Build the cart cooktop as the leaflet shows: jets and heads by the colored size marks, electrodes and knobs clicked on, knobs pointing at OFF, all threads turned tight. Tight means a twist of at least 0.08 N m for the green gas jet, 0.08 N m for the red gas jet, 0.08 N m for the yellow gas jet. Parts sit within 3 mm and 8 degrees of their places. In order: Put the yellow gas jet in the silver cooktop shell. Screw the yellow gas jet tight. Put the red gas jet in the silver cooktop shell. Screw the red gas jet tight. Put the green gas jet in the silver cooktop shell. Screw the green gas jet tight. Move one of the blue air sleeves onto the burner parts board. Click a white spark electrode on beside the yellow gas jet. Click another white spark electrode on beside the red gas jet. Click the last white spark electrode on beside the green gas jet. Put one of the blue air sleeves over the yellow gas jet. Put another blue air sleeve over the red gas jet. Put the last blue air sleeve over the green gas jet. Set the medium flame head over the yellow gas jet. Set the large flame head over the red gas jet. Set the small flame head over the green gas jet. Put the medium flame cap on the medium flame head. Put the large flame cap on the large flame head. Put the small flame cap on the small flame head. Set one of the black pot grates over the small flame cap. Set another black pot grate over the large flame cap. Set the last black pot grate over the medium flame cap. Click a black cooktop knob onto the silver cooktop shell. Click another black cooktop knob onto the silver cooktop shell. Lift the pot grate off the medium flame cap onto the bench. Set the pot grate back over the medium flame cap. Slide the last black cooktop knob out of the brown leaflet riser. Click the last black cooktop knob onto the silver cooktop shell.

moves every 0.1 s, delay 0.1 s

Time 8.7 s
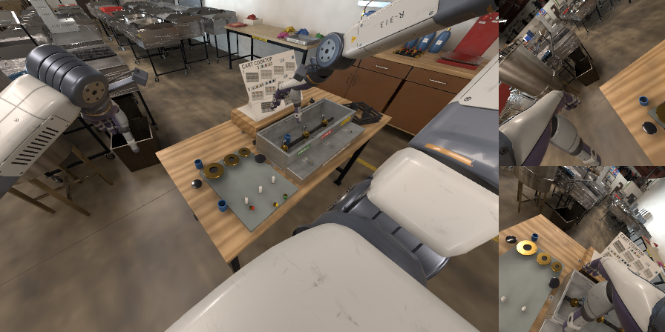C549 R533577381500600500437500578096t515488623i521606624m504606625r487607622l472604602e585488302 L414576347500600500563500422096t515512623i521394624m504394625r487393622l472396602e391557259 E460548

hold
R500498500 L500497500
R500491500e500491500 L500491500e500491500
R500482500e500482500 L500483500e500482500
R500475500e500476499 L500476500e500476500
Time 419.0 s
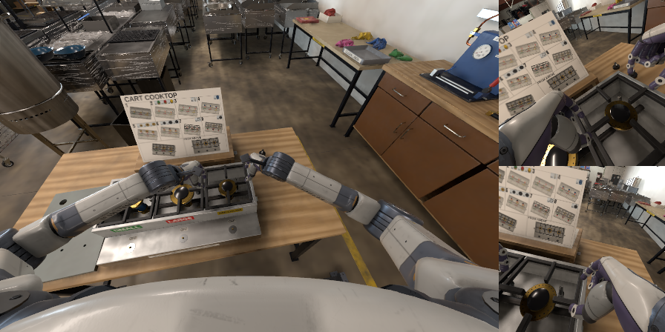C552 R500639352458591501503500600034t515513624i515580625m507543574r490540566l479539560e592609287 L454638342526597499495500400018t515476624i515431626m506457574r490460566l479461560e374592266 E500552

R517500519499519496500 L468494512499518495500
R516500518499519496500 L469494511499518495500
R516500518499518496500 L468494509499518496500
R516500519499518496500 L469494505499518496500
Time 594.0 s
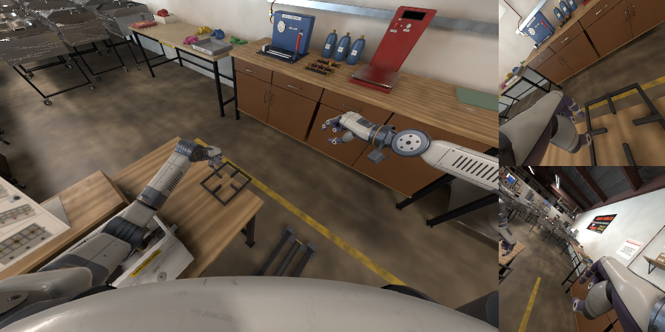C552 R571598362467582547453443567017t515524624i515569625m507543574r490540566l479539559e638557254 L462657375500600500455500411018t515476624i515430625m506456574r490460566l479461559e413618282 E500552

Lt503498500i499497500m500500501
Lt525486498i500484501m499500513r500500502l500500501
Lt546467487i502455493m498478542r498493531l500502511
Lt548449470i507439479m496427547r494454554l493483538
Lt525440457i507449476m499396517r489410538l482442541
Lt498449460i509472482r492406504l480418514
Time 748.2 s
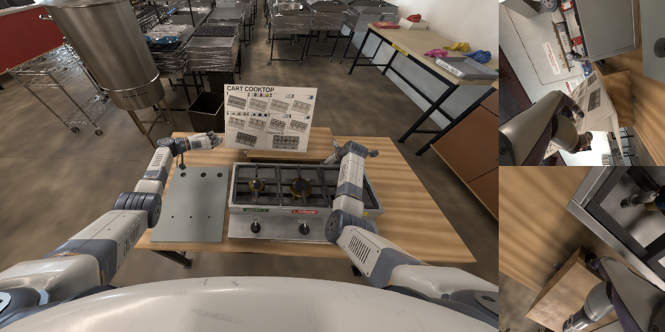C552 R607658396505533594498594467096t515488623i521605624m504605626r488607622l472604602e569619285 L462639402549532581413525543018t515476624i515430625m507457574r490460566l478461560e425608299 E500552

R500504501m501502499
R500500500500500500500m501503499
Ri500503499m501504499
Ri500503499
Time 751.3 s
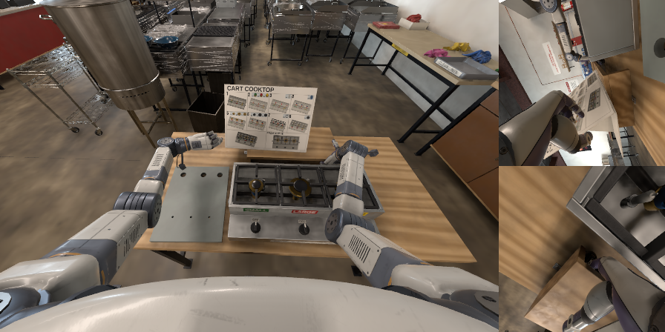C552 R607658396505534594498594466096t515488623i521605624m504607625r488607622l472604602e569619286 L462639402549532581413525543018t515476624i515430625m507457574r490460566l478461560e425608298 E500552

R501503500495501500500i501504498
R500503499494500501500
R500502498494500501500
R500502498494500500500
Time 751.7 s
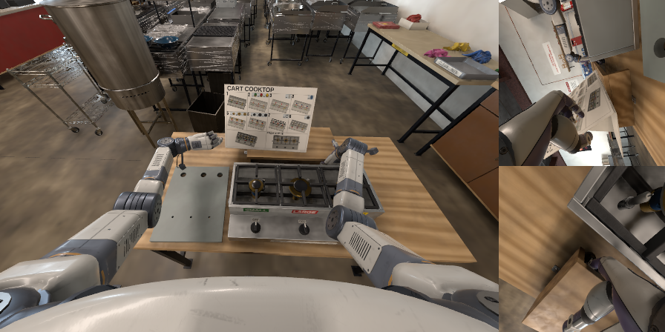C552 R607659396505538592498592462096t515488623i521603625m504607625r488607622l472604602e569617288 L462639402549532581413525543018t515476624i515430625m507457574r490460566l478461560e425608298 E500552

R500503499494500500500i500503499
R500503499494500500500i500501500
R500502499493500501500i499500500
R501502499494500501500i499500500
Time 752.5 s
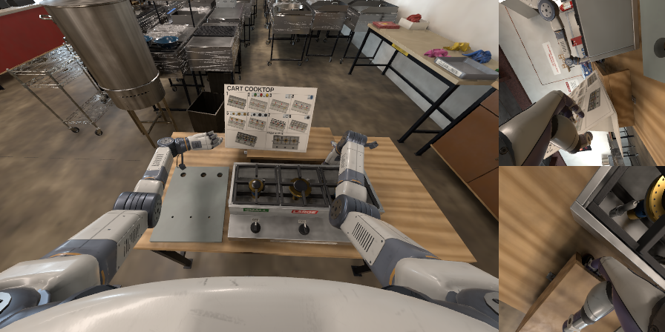C552 R607661394505554584497584446096t515488623i521599626m504606625r488607622l472604602e572611294 L462639402549532581413525543018t515476624i515430625m507457574r490460566l478461560e425608298 E500552

R500502500494500500500i500502499
R500501500495500501500i500505498
R500501500495500501500i500507498
R500502500494500500500i500507498
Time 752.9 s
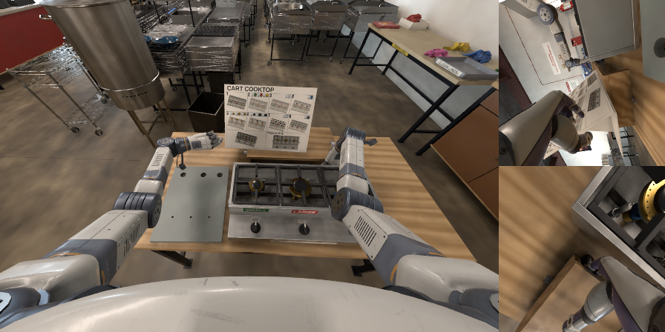C552 R607661394504561579497579439096t515488623i521598626m504607625r488607622l472604602e573608297 L462639402549532581413525543018t515476624i515430625m507457574r490460566l478461560e425608298 E500552

R500503500494500500500
R500503499494500500500
R500503498494500501500i501505498
R500503498494500501500i501505498
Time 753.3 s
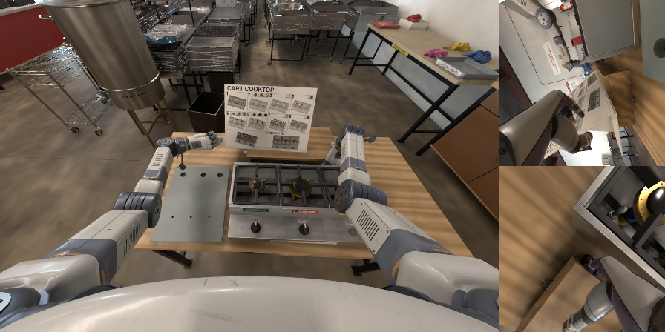C552 R607662394504567574497574433096t515488623i520600626m504607625r488607622l472604602e574603301 L462639402549532581413525543018t515476624i515430625m507457574r490460566l478461560e425608298 E500552

R500504498494500500500i501504499
R500504498494500500500i500504499
R500504498495500500500i500503499
R500503498496500500500i500503499
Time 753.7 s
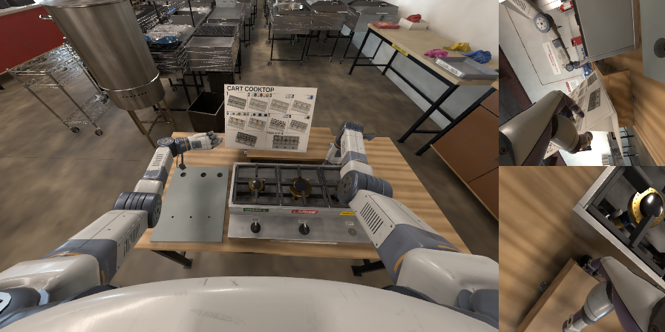C552 R607663393504573568496568427096t515488623i521599626m504607625r488607622l472604602e576597305 L462639402549532581413525543018t515476624i515430625m507457574r490460566l478461560e425608299 E500552

Ri500503500
R500502499499500501500i500503500
Ri500502500
hold
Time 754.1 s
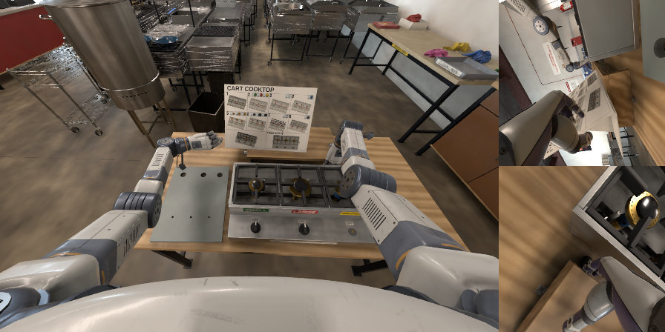C552 R607663392503576565496565424096t515488623i521597626m504607625r488607622l472604602e577594306 L462639402549532581413525543018t515476624i515430625m507457574r490460566l478461560e425608298 E500552

hold
hold
hold
Ri500504499
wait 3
Ri500505499
hold
Ri500505498
Ri500504499
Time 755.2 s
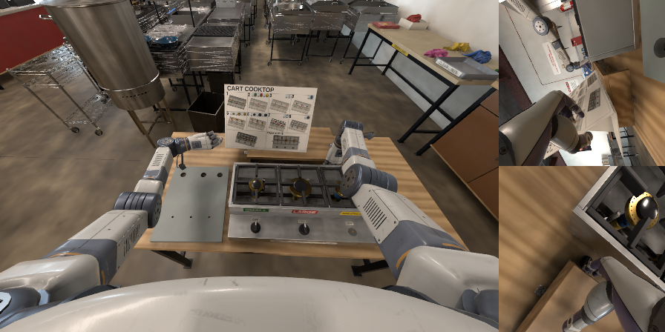C552 R607663392503576565496565424096t515488623i521599626m504607625r488607622l472604602e577594306 L462639402549532581413525543018t515476624i515430625m507457574r490460566l478461560e425608298 E500552

Ri500505499
Ri500505499
hold
hold
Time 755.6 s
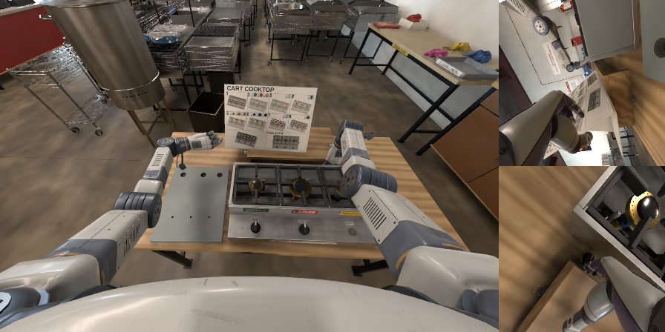C552 R607664392503576565496565424096t515488623i521604625m504607625r488607622l472604602e577594306 L462639402549532581413525543018t515476624i515430625m507457574r490460566l478461560e425608298 E500552

hold
R500498501
R500495501
R500493500
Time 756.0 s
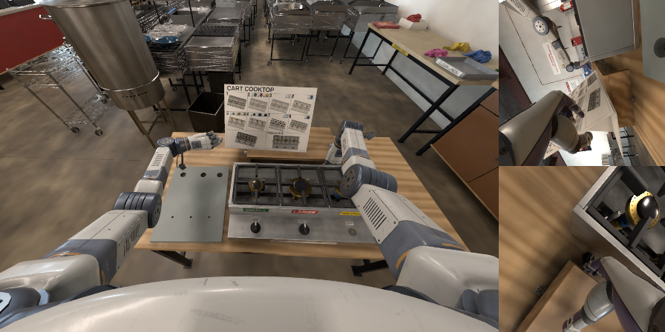C552 R607663392503576565496565424096t515488623i521606624m504607625r488607622l472604602e577594306 L462639402549532581413525543018t515476624i515430625m507457574r490460566l478461560e425608298 E500552

R500493499
R500492499
R500491498499500500500
R500489497500500500500
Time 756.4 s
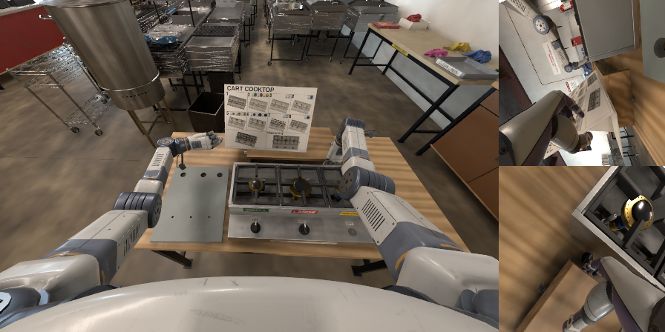C552 R607660392503576565496565424096t515488623i521606624m504607625r488607622l472604602e576595306 L462639402549532581413525543018t515476624i515430625m507457574r490460566l478461560e425608298 E500552

R500487496
R500485495502500500500
R500483495503500500500
R500483496504500500500
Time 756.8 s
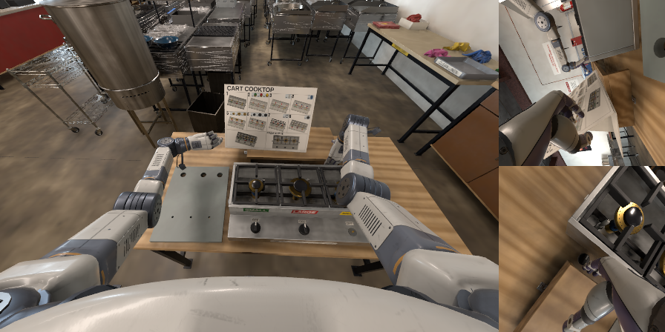C552 R607655391503575566496566425096t515488623i521606624m504607625r488607622l472604602e575599303 L462639402549532581413525543018t515476624i515430625m507457574r490460566l478461560e425608298 E500552

R500483497505500499500
R500483497506500499500
R499483497507500500500
R500478498506500500500
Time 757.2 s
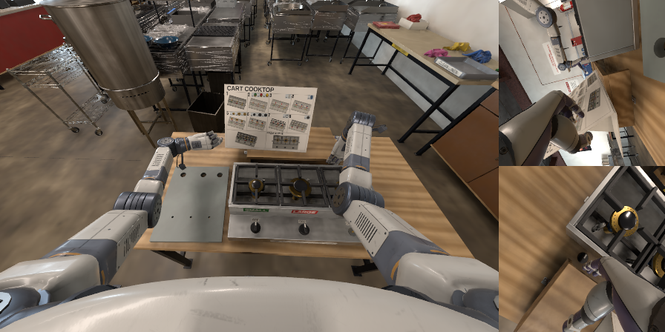C552 R607647389504570572497572431096t515488623i521606624m504607625r488607622l472604602e573605299 L462639402549532581413525543018t515476624i515430625m507457574r490460566l478461560e425608298 E500552

R500473499506500500500
R500470500505500500500
R500468499505500500500e502501499
R500467495507500500500
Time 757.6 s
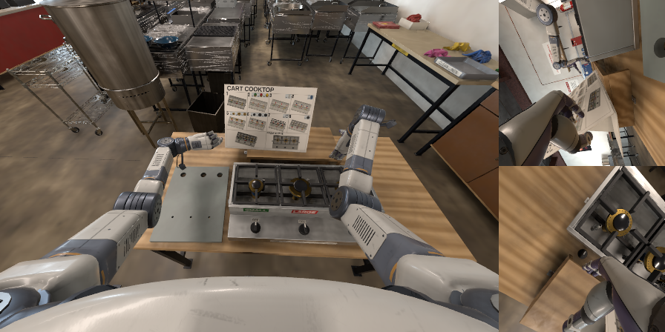C552 R607635389504564577496577437096t515488623i521606624m504607625r488607622l472604602e571607298 L462639402549532581413525543018t515476624i515430625m507457574r490460566l478461560e425608298 E500552

R500469490508500499500
R499474488508500500500
R499480490506500500500
R500488494
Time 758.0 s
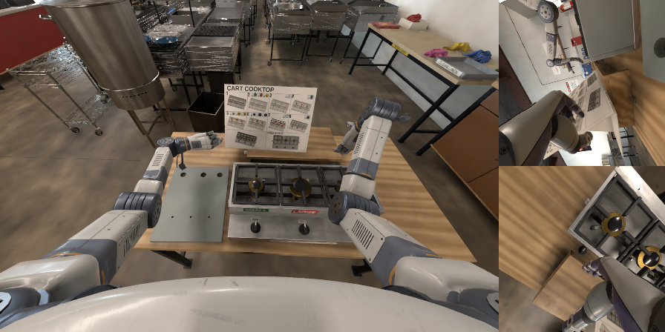C552 R606623385504555583497584445096t515488623i521606624m504607625r488607622l472604602e571610295 L462639402549532581413525543018t515476624i515430625m507457574r490460566l478461560e425608298 E500552

hold
hold
hold
L493494495
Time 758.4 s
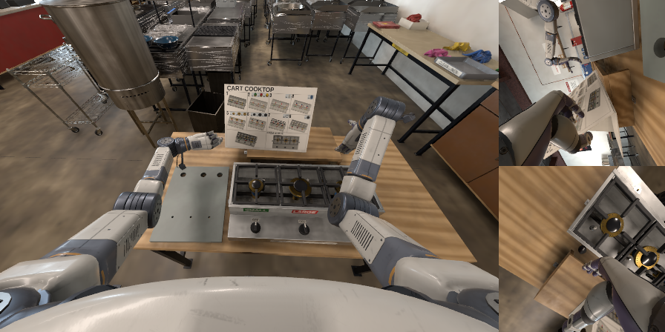C552 R606620384504554584497584446096t515488623i521606624m504607625r488607622l472604602e570611294 L462639402549532581413525543018t515476624i515430625m507457574r490460566l478461560e425608298 E500552

L486488489
L476481482
L471476477
L466471473
